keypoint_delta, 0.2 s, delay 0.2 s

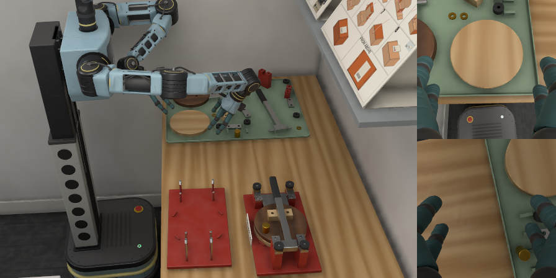R 26 1148 1548, -52 85 7, 13 0 99, 96, tips 19 -56 131, 19 56 131, -19 56 131, -19 -56 131. L -167 1147 1689, 67 75 3, 4 0 -100, 112, tips 19 66 131, 19 -66 131, -19 -66 131, -19 66 131. Base. Camera 1282, 0 63 78, 100 0 0

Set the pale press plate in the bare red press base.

R487501536499500496501500505t500500500i500501500m500501500r500499500 L500500500500500506500500495t500495500i500505500m500505500r500495500
